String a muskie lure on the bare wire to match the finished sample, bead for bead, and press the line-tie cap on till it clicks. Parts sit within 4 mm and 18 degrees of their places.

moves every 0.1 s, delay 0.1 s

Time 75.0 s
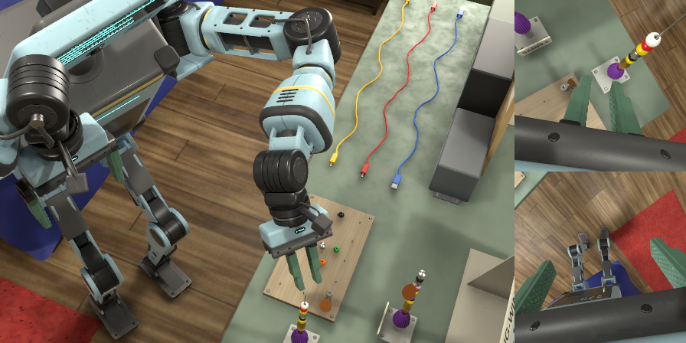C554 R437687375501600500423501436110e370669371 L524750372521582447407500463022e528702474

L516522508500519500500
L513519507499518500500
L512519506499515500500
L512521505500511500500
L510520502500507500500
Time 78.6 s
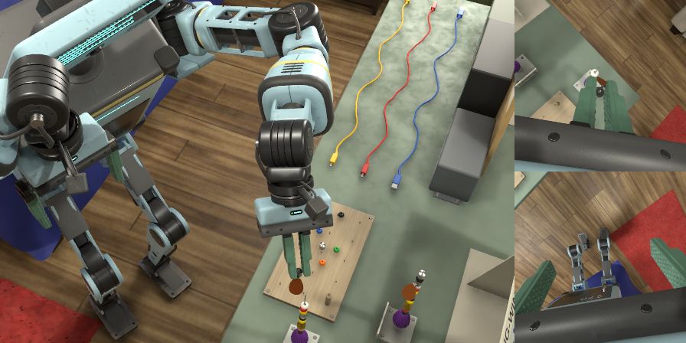C554 R437687375500600500423501436110e370669371 L517722362511582444402500482011e521694468

L496485487499499500500
L499492493
hold
hold
hold
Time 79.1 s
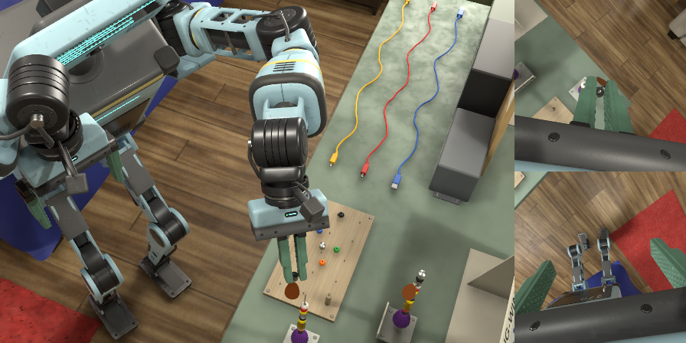C554 R437687375500600500423501436110e370669371 L515717358511582443402500481011e516691463

L506502496
L511505493
L512510493
L509514495500499500500
L505516498
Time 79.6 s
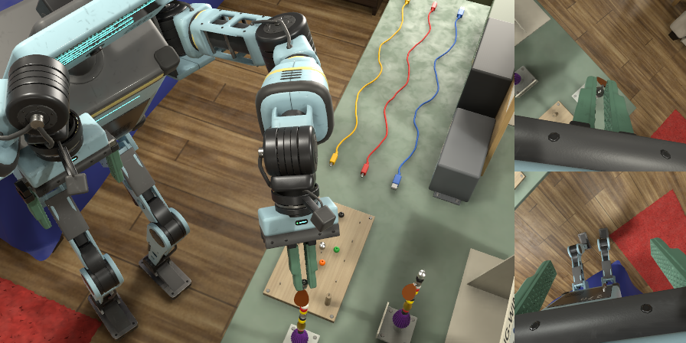C554 R437687375500600500423501436110e370669371 L519720355511582443402500481011e515693461

L502516500
L501511500
L500509500
L500512500
L500516500
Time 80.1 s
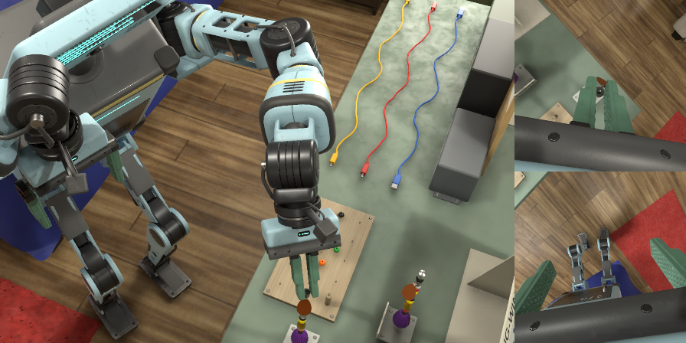C554 R437687375501600500423501436110e370669371 L520727355511582444402500480011e517696461

L500518500
L500517500
L500511500
L500504500
hold
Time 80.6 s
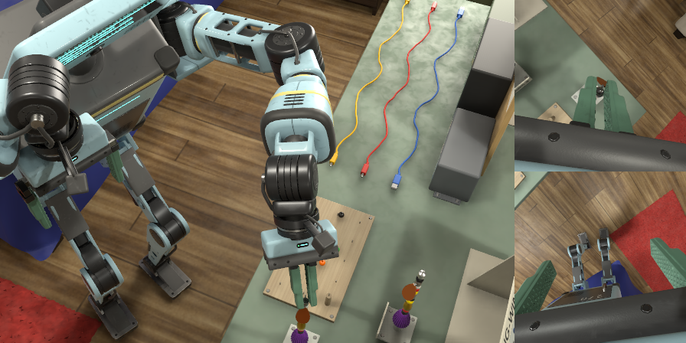C554 R437687375501600500423501436110e370669371 L520734355511582444402500480011e519700462

hold
L500500500500501500512
hold
hold
hold
L500499504
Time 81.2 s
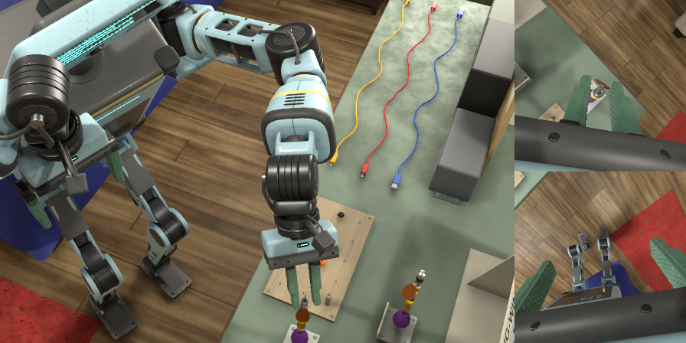C554 R437687375501600500423501436110e370669371 L520734355511582443402500481023e519700462

L499497512501499500500
L501499523501498500500
L504505534500497500500e518492532
L508511538500493500500
L510514535500488500500
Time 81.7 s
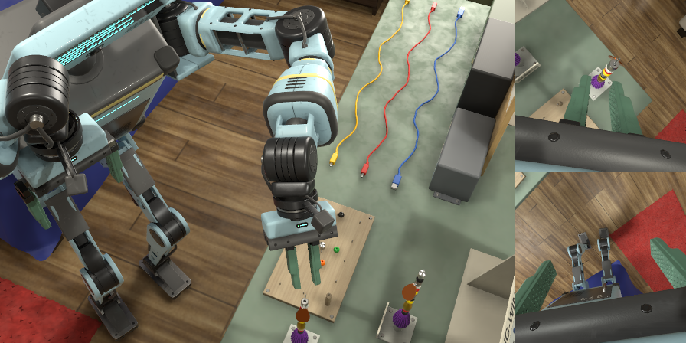C554 R437687375501600501423501436110e370669371 L521735364513582444402500478023e525698470

L511518532500485501500
L513522534500485501500
L516525536501486500500
L516525538501487500500
L516525538501487500500
